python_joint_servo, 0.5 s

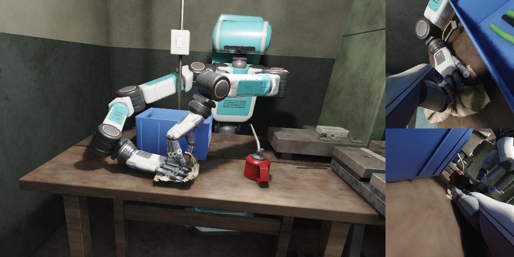R joints 72 59 -64 64 138 -72 -92, 604 -319 668, 9 39 -92, 19 90 39, 26, tips 55 104 74, 27 140 92, 5 150 97, -17 141 93, -39 120 81. L joints 105 -20 -89 38 97 -64 -32, 622 -267 763, 13 19 -97, -9 98 18, 0, tips 14 -47 121, 22 -56 122, 4 -55 122, -13 -52 119, -28 -54 107. Torso joints 170. Camera 1205 -301 1036, -95 9 -29, 7 100 5
right.servo_j([1.250, 1.029, -1.121, 1.120, 2.416, -1.259, -1.600])
right.gripper.move(0.026)
right.move_thumb(0.055, 0.104, 0.074)
right.move_index(0.027, 0.140, 0.092)
right.move_middle(0.005, 0.150, 0.097)
right.move_ring(-0.017, 0.141, 0.093)
right.move_little(-0.039, 0.120, 0.081)
left.servo_j([1.840, -0.346, -1.560, 0.661, 1.686, -1.113, -0.564])
left.gripper.move(0.000)
left.move_thumb(0.014, -0.047, 0.121)
left.move_index(0.022, -0.056, 0.122)
left.move_middle(0.004, -0.055, 0.122)
left.move_ring(-0.013, -0.052, 0.119)
left.move_little(-0.028, -0.054, 0.107)
torso.move(0.170)

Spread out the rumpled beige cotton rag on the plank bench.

right.servo_j([1.277, 1.047, -1.147, 1.149, 2.346, -1.249, -1.537])
right.gripper.move(0.011)
right.move_thumb(0.056, 0.104, 0.074)
right.move_index(0.026, 0.133, 0.100)
right.move_middle(0.005, 0.135, 0.112)
right.move_ring(-0.017, 0.138, 0.097)
right.move_little(-0.040, 0.120, 0.082)
left.servo_j([1.839, -0.352, -1.559, 0.648, 1.687, -1.116, -0.571])
left.move_thumb(0.019, -0.072, 0.107)
left.move_index(0.020, -0.042, 0.117)
left.move_middle(0.005, -0.050, 0.119)
left.move_little(-0.028, -0.053, 0.107)
